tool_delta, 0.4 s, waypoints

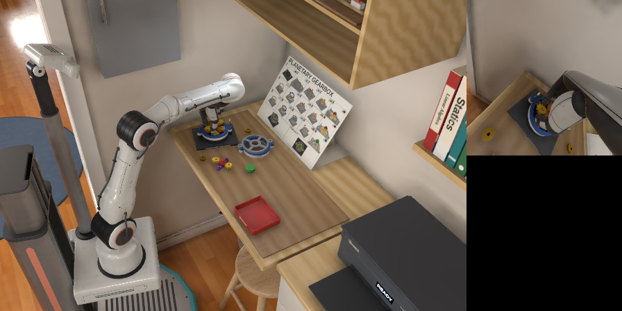R -88 1162 1481, 0 100 -1, -52 0 85, 15, tips 21 41 176, 22 90 178, 9 64 89, -14 60 80, -31 59 73. Base. Camera 1245, 1 67 75, 100 -1 0

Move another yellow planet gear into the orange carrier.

R500500500500500500504t500497500i500503500m500500500r500500500l501500500 B500500500
